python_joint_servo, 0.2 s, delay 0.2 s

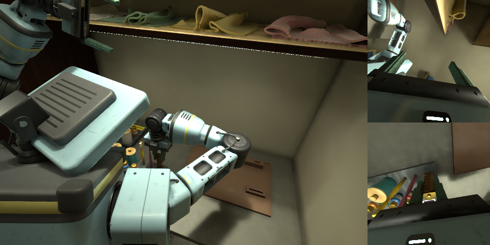R joints 113 54 -84 123 90 -95 90, 422 -228 106, 1 0 -100, -37 -93 0, 27. L joints 143 2 -44 66 -55 72 -102, 355 -129 648, -22 -92 -32, -5 -31 95, 110. Torso joints 414. Base. Camera -203 -317 734, 82 -2 -57, 0 -100 3
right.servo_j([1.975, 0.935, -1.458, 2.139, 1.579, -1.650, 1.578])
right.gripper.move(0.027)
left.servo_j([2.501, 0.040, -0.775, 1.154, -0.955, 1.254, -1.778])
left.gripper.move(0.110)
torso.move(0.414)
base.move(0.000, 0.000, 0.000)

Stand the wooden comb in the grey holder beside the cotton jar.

right.servo_j([1.973, 0.936, -1.459, 2.141, 1.577, -1.648, 1.579])
right.gripper.move(0.038)
